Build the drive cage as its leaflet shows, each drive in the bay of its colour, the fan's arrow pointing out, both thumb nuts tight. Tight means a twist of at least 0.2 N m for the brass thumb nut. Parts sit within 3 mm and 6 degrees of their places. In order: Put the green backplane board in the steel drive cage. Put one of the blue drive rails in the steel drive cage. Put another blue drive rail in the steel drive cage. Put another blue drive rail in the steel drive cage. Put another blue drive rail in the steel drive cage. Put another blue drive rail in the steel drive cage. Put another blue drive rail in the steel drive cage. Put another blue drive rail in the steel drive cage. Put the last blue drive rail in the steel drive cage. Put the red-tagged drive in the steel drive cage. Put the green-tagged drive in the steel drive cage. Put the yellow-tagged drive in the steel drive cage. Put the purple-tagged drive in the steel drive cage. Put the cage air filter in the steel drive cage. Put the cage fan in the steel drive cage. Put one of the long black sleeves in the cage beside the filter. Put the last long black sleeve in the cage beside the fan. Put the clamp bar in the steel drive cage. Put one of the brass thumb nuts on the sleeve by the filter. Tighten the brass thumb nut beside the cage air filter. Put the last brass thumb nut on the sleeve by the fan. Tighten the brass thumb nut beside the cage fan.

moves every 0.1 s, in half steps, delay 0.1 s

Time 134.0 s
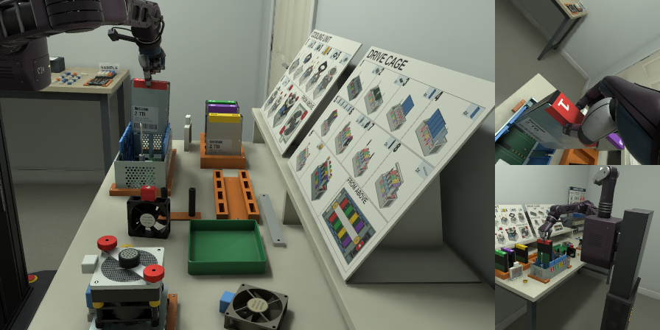C522 R437558532506600501488500599011t513522604i513554605m506537553r491535547l482536542e425507445

R489520499501500483500e495500496
R493522501502500477500e495496496
R493526501504500473500
R491526500503500470500
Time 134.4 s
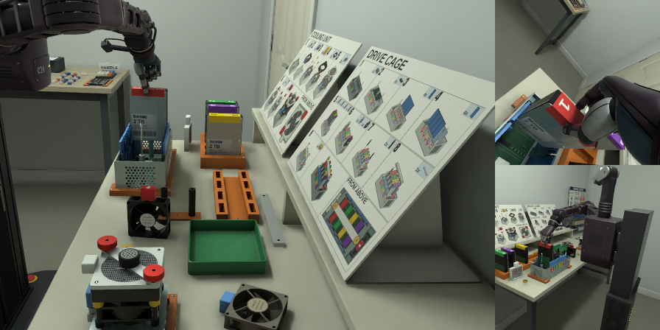C522 R436563532518598502488500599011t513522604i513554605m506537553r491535547l482536542e425507444

R490526502503500470500
R492524503505500471500
R495522502505500476500
R496520500502500481500
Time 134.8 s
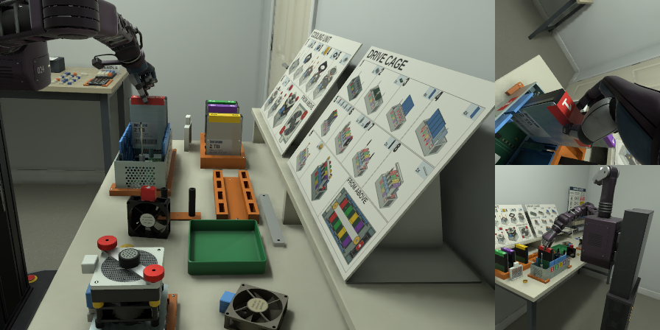C522 R435569532538592505488499599011t514522604i513554605m506537553r491535547l482536542e425512443

R495526502
R496534503500500496500
R496534503
R497528501t502528489i505473488r500501500
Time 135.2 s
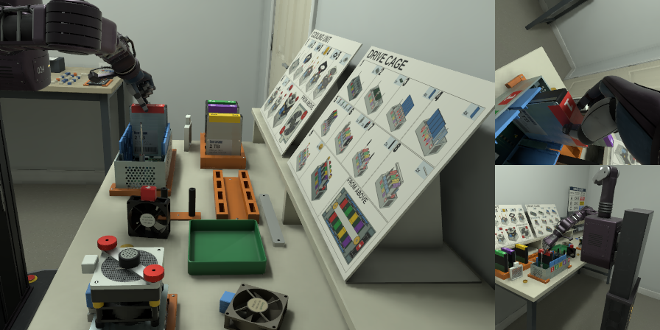C522 R435575532542591506488500599011t514522604i513554605m506537553r491535547l482536542e426519443

Rt500510497i501490497r500501500
Rt500499500i500501500r500499500
R497498501t501497500i501503500r500499500
Rt501495500i501504500
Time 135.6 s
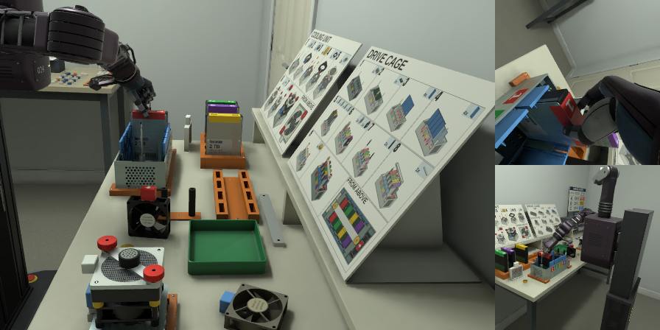C522 R435578532542591506488499599014t513520604i512556606m506537553r491535547l482536542e426520443

Rt500495500i500505500m500499504r500499503l500499503
Rt499497500m500500505l501497504
Rt499500500m500500505r500499506l500499503
R499486502m500500505l501498503
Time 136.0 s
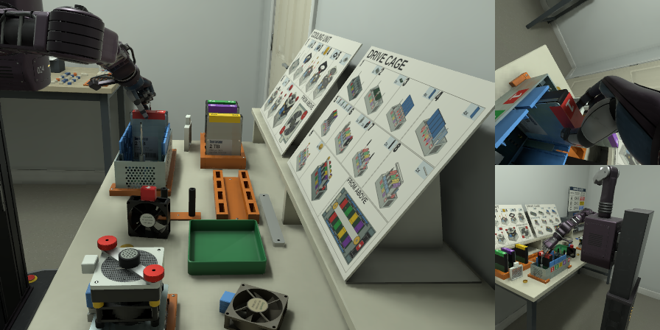C522 R435578532542591506488500599020t513516604i513561606m506537557r491534550l482533545e426520443

R499464502r500500502
R498440504i500499500m500500503r500500502l501499502e492446498
R500428504e487434499
R510432516499500502500r500500502l500500501
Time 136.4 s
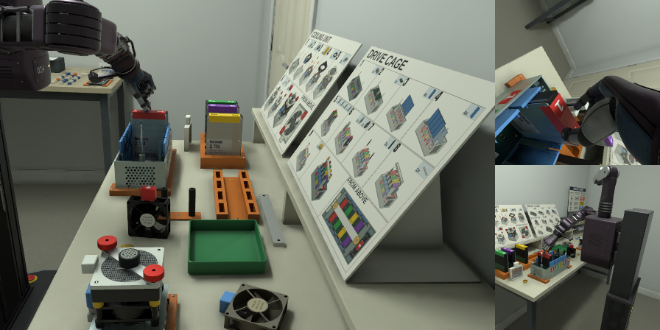C522 R435569532542591506488500599019t513517604i513561606m506537562r492533554l482532548e425511443

R528452531499500506500l500500501
R549472547499500511500t500499500i500502500
R568488563498500514500l500500501
R578496574497500516500
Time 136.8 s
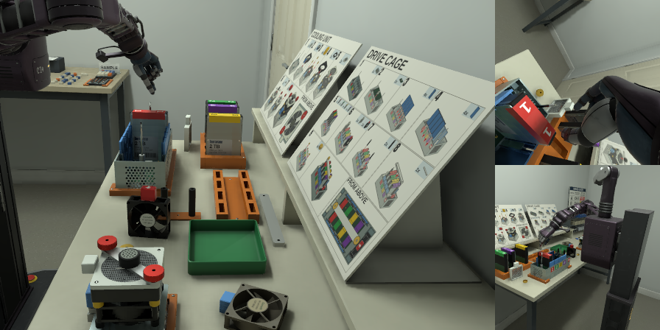C522 R442561539537593505488500599020t513517604i513562606m506537562r492533555l482532549e428504451

R584498579499500517500
R588498581499502517500
R590498582499502517500
R589500583496502518500
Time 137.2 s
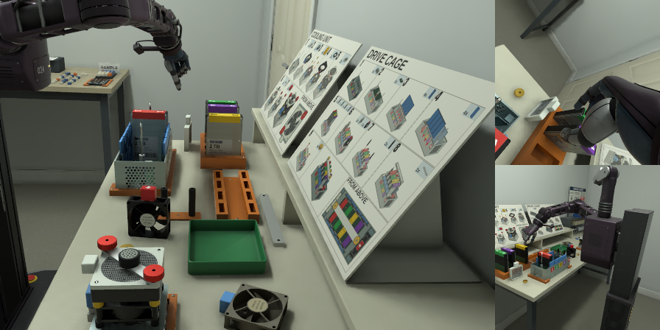C522 R459560554525597503488500599021t513516604i513563606m506537562r492534555l482532550e436509470

R587500583496500518500
R581500577499500517500
R570502568499502513500
R556512555499502511500
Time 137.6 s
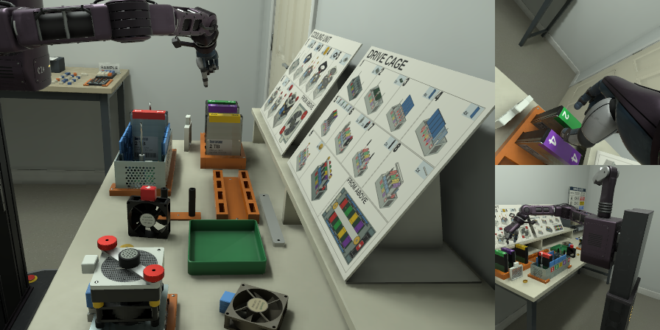C522 R476560570512599501488500599021t513516604i513563606m506537562r492534555l482532550e438517495

R541532539499500506500
R526550525498500504500
R511556510
R502544501
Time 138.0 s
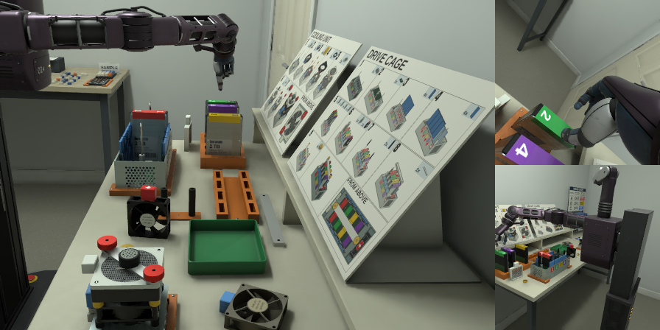C522 R483567577507600501488500599021t513516604i513563606m506537562r492534555l482532550e434524513

R499524497
hold
hold
hold
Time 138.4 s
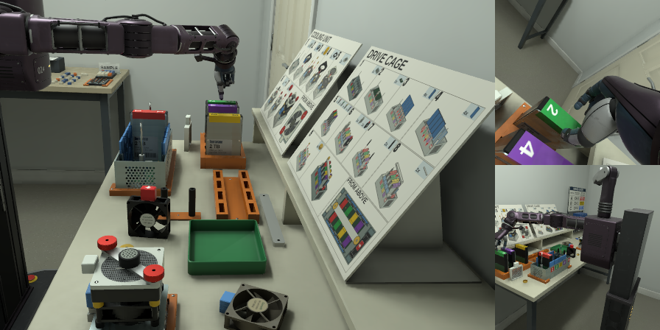C522 R484572577507600500489500599021t513516604i513563606m506537562r492534555l482532550e434526513

R497516501502500501500
R495534502t500505500i500494500
R495536502
R497526501i500494500
